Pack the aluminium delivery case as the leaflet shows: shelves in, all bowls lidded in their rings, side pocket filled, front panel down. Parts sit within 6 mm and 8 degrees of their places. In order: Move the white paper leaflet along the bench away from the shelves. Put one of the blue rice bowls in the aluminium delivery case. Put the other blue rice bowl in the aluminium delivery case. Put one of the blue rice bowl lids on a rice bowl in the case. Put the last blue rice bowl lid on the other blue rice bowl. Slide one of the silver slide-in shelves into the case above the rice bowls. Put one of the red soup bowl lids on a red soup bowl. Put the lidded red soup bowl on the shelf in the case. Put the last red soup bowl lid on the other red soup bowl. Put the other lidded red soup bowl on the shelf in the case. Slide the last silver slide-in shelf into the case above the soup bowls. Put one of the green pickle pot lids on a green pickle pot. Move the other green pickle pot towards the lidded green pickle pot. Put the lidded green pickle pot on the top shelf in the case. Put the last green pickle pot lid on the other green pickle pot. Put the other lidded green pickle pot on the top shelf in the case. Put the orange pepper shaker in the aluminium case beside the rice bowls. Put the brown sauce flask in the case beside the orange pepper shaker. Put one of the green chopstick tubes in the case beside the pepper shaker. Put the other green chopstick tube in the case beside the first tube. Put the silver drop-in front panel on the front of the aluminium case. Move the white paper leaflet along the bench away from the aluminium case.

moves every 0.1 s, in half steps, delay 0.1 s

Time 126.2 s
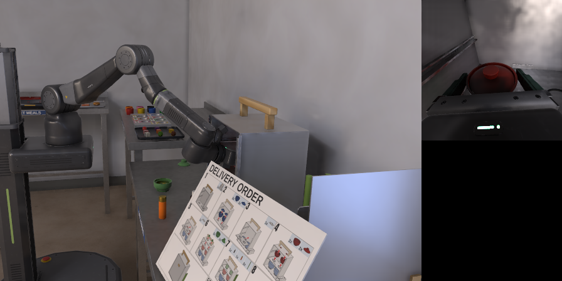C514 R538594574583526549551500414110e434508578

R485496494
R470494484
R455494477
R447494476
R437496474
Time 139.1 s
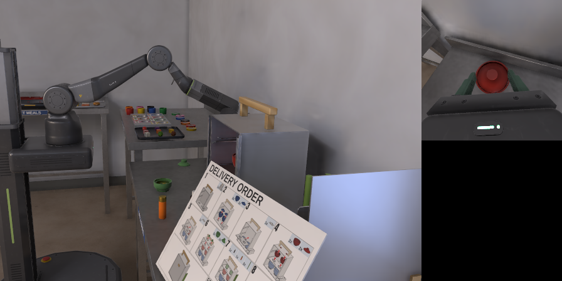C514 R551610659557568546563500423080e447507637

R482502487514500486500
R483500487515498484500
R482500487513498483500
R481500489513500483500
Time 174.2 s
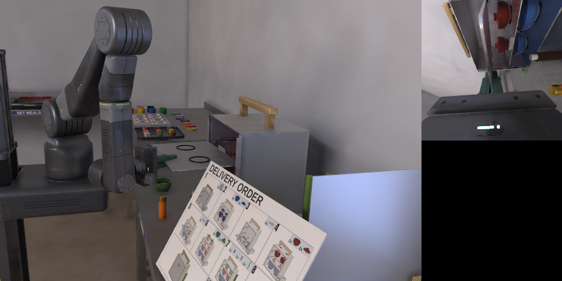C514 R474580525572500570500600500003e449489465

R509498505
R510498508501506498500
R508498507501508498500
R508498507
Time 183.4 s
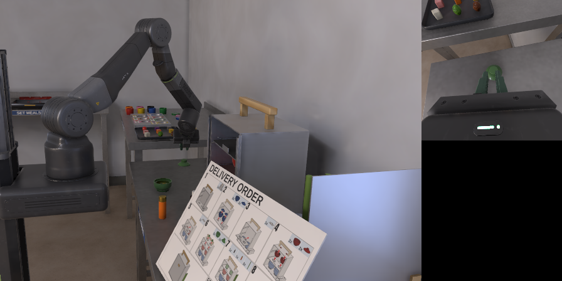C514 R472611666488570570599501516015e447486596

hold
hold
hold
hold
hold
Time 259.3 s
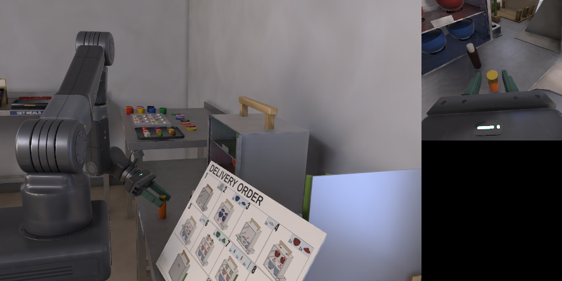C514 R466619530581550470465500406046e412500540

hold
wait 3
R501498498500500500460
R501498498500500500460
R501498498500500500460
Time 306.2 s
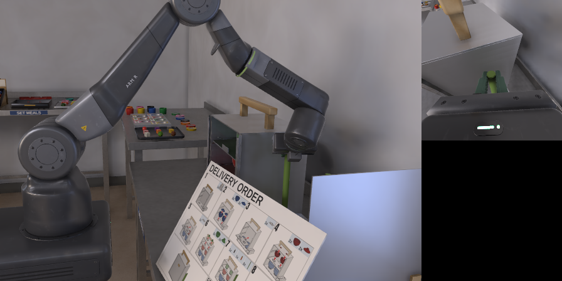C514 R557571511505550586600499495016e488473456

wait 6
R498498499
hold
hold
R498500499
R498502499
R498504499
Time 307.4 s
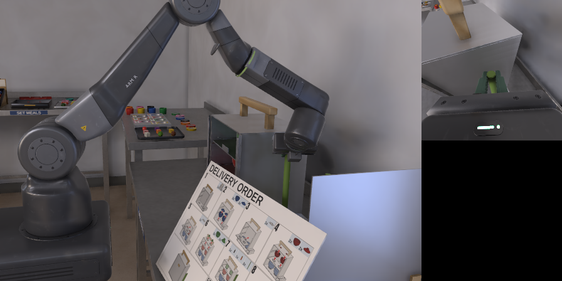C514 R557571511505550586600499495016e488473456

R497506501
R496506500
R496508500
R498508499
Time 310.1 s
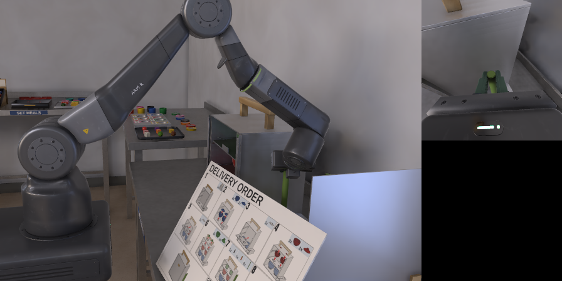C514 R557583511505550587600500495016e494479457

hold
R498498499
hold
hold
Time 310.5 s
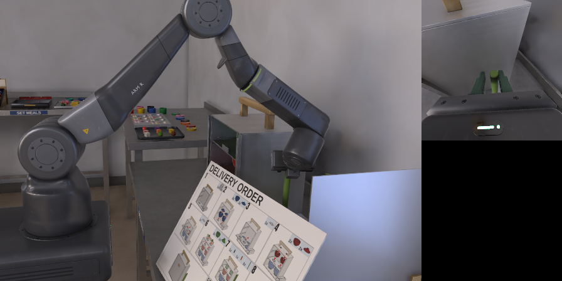C514 R557583511505550587600500495029e494479457

hold
hold
hold
hold
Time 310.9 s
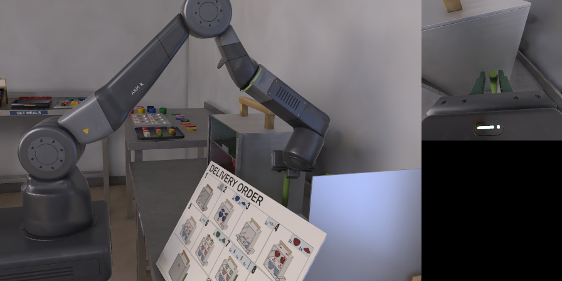C514 R557583511505550587600500495029e494479457

hold
hold
hold
hold
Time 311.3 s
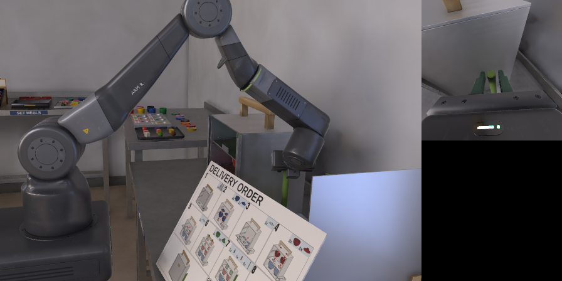C514 R557583511505550587600500495029e494479457

hold
R497490484500500500511
R497482469
R496476460
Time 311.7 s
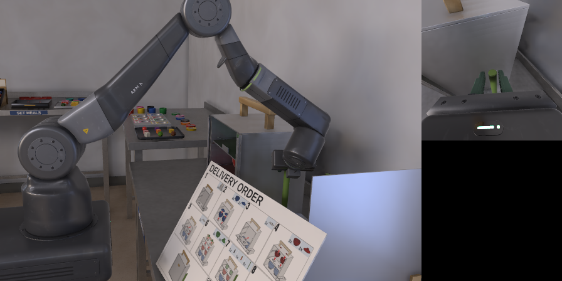C514 R557581509504550587600500495029e494479456

R498472459
R506470462500502500500
R516470463500504500500
R525468467500506500500
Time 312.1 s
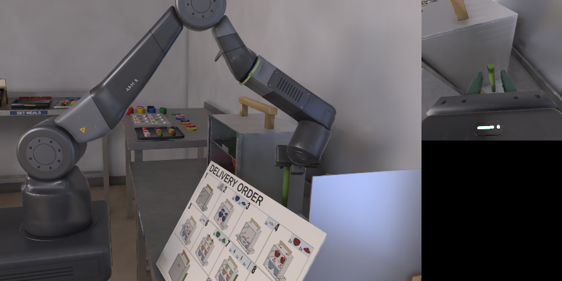C514 R557576500505550586600500494040e492476451

R535466470500510500500
R538466472500512500500
R538466472500510500500
R537466471500510500500
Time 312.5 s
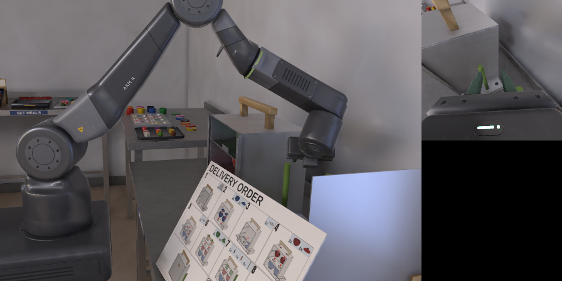C514 R565569493511550586599500487040e490474448

R534466472500510500500
R534466472500510500500
R536468473500510500500
R533470474501510498500
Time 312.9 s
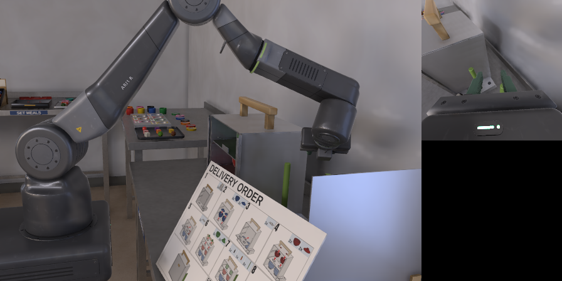C514 R574562487517550585598501480040e489473445

R525474479501508498500
R512484490
R503494497500502500500
hold
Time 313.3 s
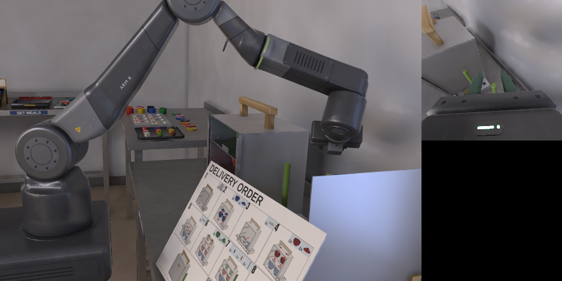C514 R579558483521550584597500475040e489473443

hold
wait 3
R500518506
R500536513
R503550516
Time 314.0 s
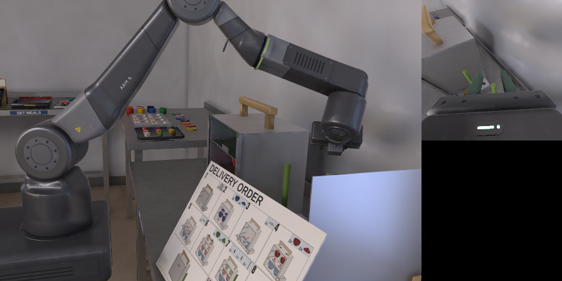C514 R579559483522550584597500475040e490474443

R503554516
R501558513
R500558511498500499500
R500550506
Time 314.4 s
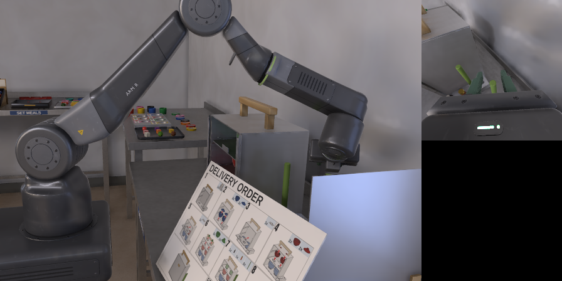C514 R580571487522550584597500475040e495480444

R497542503
R498534499
R498524499
R498512499
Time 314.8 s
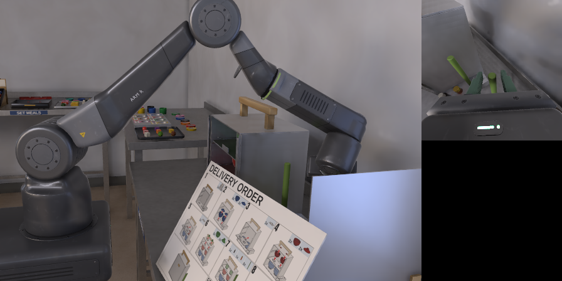C514 R580581488522550584597500475040e500485445

hold
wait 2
R497498501500500500460
hold
hold
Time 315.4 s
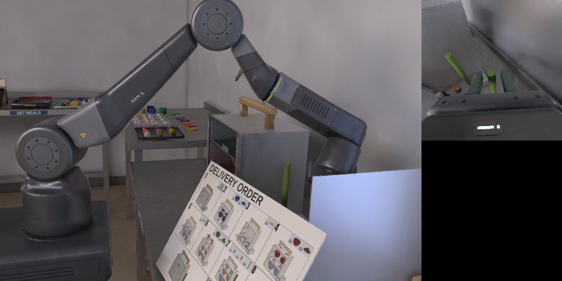C514 R580583487522550584597500475040e500486445

hold
hold
hold
hold
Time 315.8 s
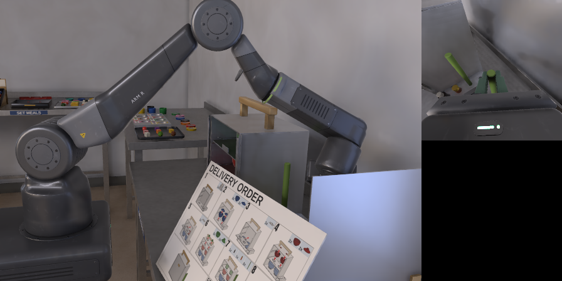C514 R580583487522550584597500475016e500486445

hold
R497482501
R497464501
R496454500
R493454506500498500500
R483456528500488500500
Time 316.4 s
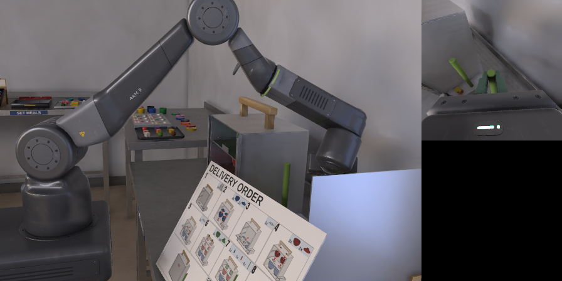C514 R580577487522550584597500475016e498482445

R472462551500478500500
R474474565500472500500
R479488567500470500500
R485496558500472500500
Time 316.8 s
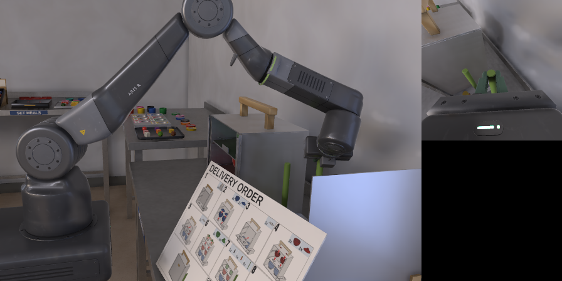C514 R575569497510550586599500489016e496480449

R486496548503478499500
R484500543503480499500
R481502540500480500500
R480508535500484500500
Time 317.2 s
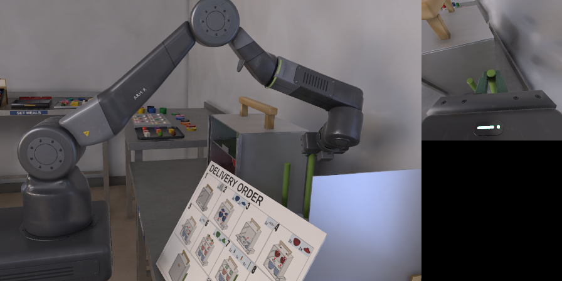C514 R572569508494550587600500507016e499484455

R483512528500488500500
R490508515
R496502505
hold
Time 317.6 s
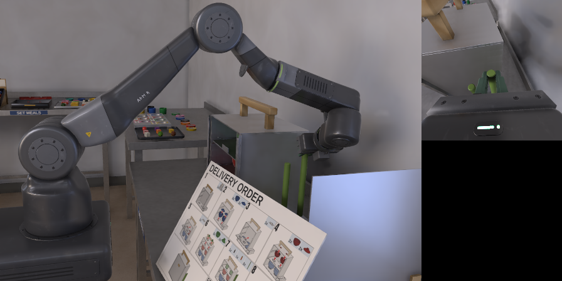C514 R570571514486550585599500516016e500487459

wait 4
R498500499
R498502499
R498504499
R498504499
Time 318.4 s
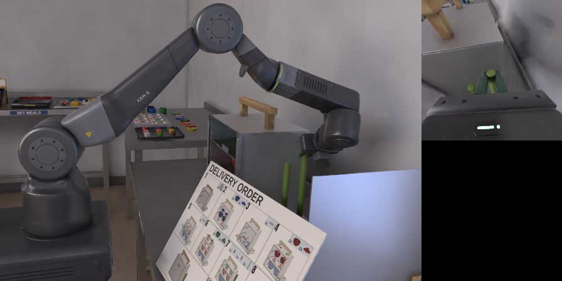C514 R570571514486550585599500516016e500487459

R498506499
R497508501
R497508501
R498508499
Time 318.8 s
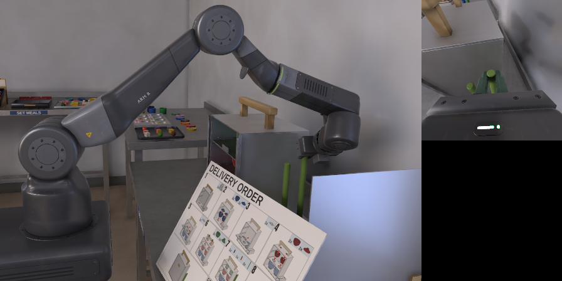C514 R570573514486550585599500516016e501488459

R498508499
R498510499
R498510499
R498508499
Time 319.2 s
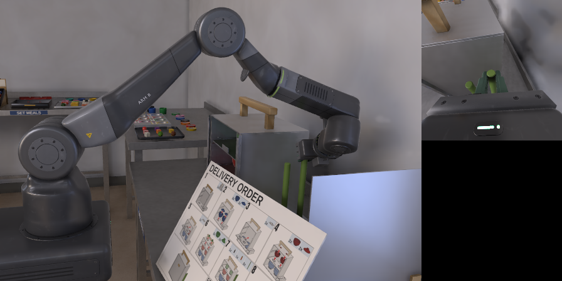C514 R570575514486550585599500516016e502489459

R498508499
R497510501
R497510501
R498508499
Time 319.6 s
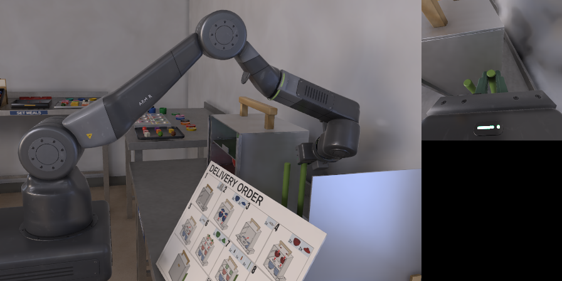C514 R570578514486550585599500516016e503490459

R498508499
R498508499
R498508499
R498508499
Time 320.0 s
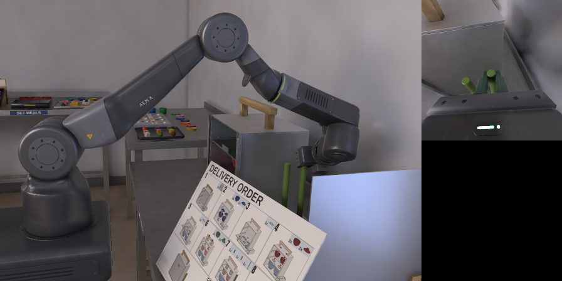C514 R570580514486550585599500516016e503492460

R498510499
R497510501
R497506501
hold
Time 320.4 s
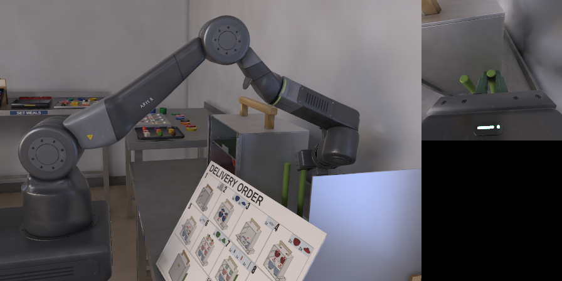C514 R570582514486550585599500516016e504493460

hold
R498500499500500500513
hold
hold
hold
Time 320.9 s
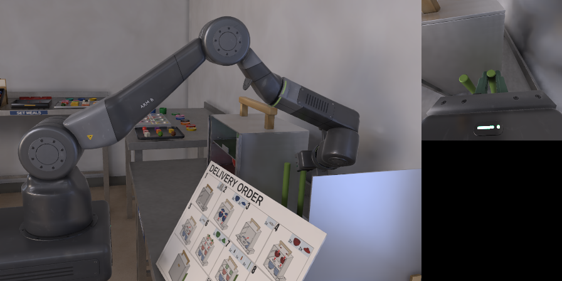C514 R570583514486550585599500516018e505493460

hold
hold
R499488485
R504478467
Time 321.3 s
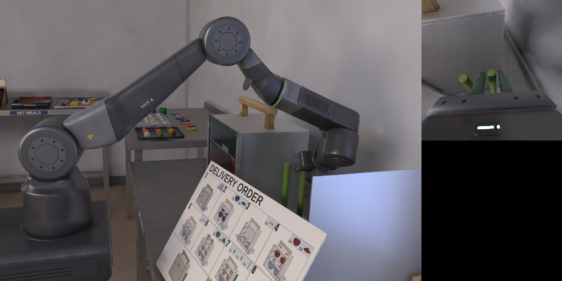C514 R570583514486550585599500516029e505493460

R503474452499498497500
R500476449496492494500
R489482449490482486500
R480494452482472478500
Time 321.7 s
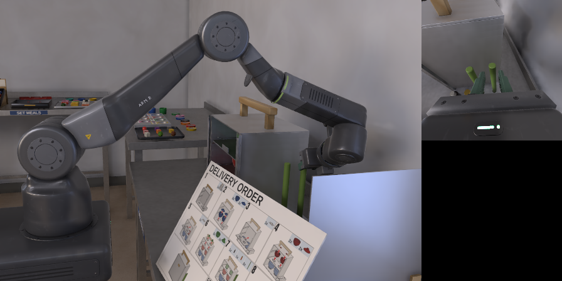C514 R570578505485551584598498519029e504491455

R473504452478462473500
R471510451475456469500
R474512450475452469500
R476512450474450471500
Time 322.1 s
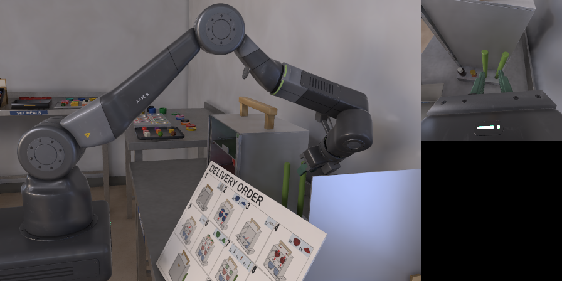C514 R566579494476567570588485545029e501487455

R483512449474448473500
R487510448474446473500
R491508450475446476500
R492506452474446478500
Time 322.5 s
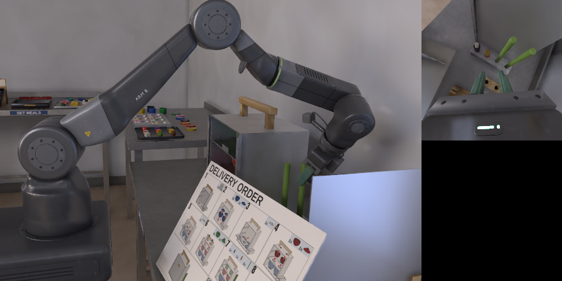C514 R562582483469584545560480578029e499485458

R494506453473444481500
R498502454474442484500
R504500456475442486500
R505498459474442488500
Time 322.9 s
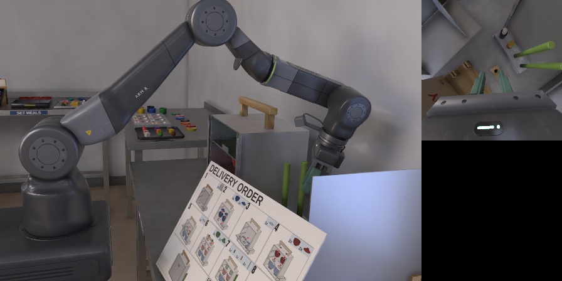C514 R562583472470594515520491598029e497483462

R508496460476442491500
R510492463474442495500
R511492466475442497500
R514490469475442499500
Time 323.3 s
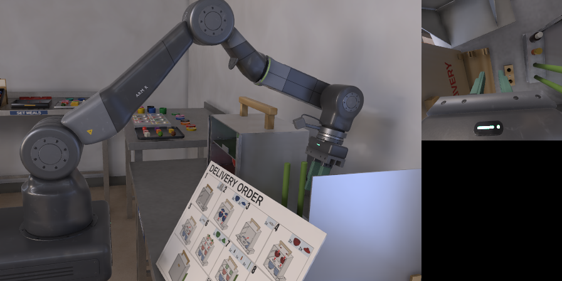C514 R564582463476596485476509597029e495483467

R515486471473442503500
R516484474473442505500
R518484475474444507500
R519482477473446509500
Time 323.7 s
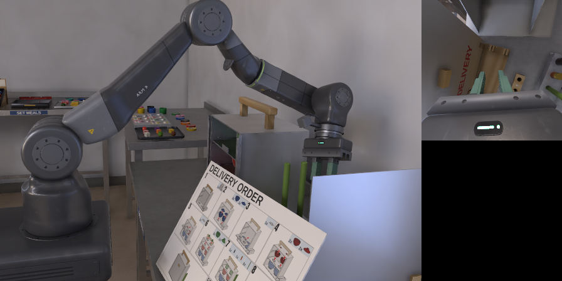C514 R567579457487590459437525574029e494483471

R520480480472446513500
R520480480470446517500
R522478481470448518500
R524478481468448518500
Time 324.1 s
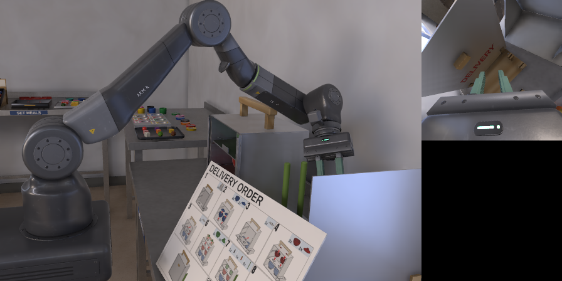C514 R572575452500579438411528536029e494484474

R526476482466450522500
R526476482466454523500
R524478481468462522500
R521480484471468521500
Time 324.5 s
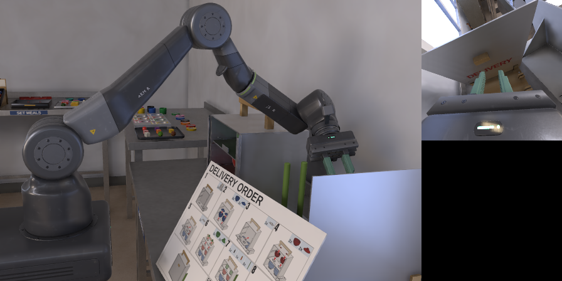C514 R578571449514562423401516494029e495485476

R516484487477476515500
R510488491486484510500
R502494494492492504500
R499498497497498501500
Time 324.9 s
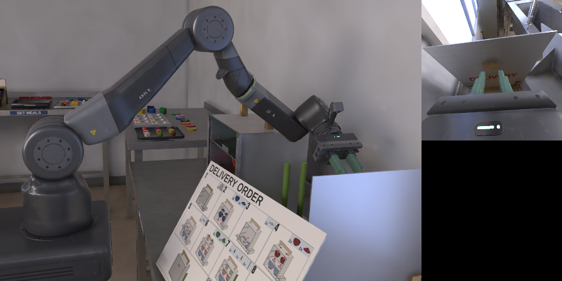C514 R582567446523551417403501474029e496487476

hold
hold
hold
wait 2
R502504490500500500540
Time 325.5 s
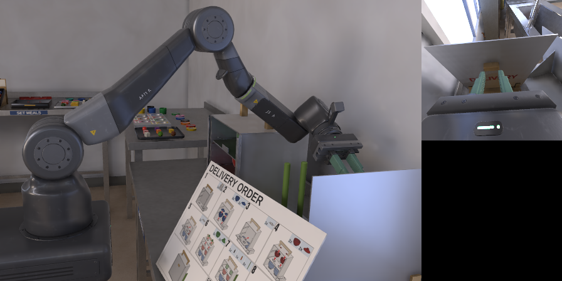C514 R582567446523550417404500473029e496487475

R504510482
R504514478
R505512476
R505512476
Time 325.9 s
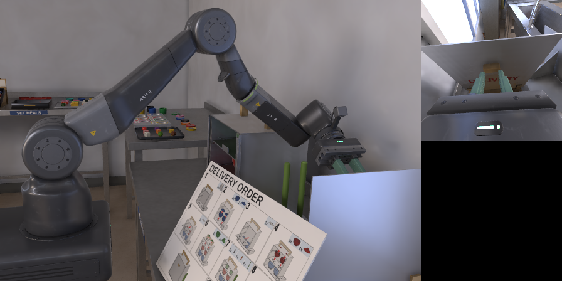C514 R583570442523550417404500473038e497488474

R506512479
R506512479
R506512479
R504512478
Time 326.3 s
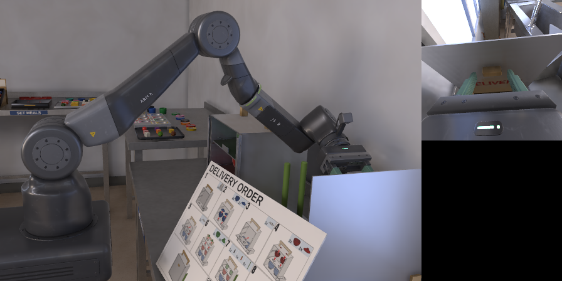C514 R585573437523550417404500473069e499490472

R503512480
R503510480
R503508482
R500504487
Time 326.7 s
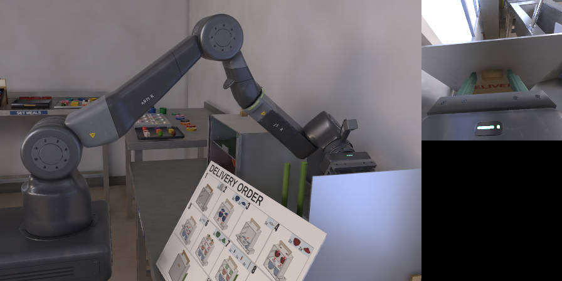C514 R586576433523550417404500473069e501491469

hold
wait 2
R497498501500500500460
R498498499500500500460
R498498499500500500460
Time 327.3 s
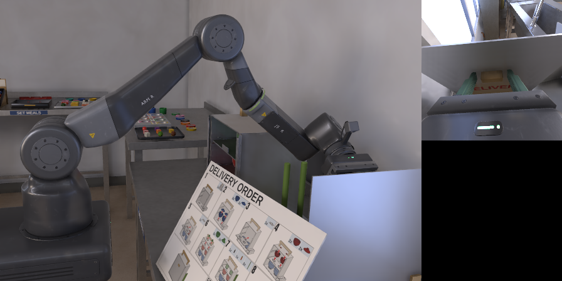C514 R586576432523550417404500473069e502492469

R498498499500500500460
R498498499501500498490
R498498499501500498490
R498498499500500500490
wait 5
R497480501
R497462501
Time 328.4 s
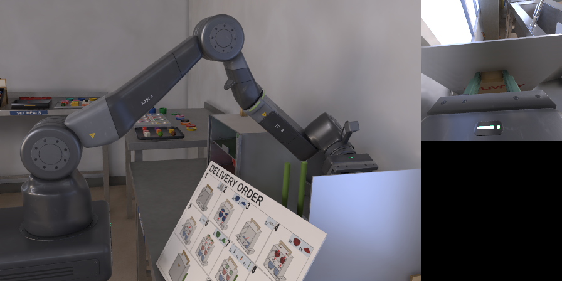C514 R587576432523550417404500473049e502492468

R497448501
R497446501499500497500
R497444501
R494444504498498499500
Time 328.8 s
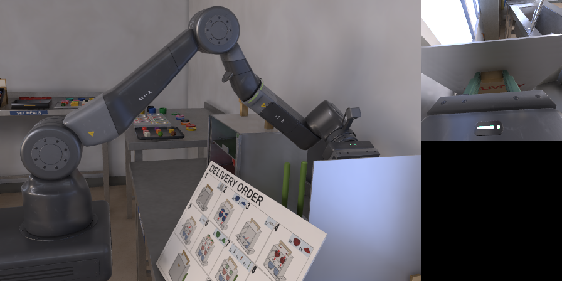C514 R586567432523550417404500473049e498487468

R481440516498494499500
R466438528498488499500
R457432540500482500500
R453430546500480500500
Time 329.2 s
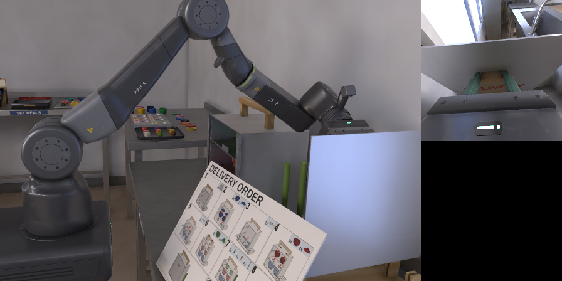C514 R583555435527550418405500468049e491478468

R452426553499480497500
R454424555498478499500
R457420559500478500500
R459418559500478500500
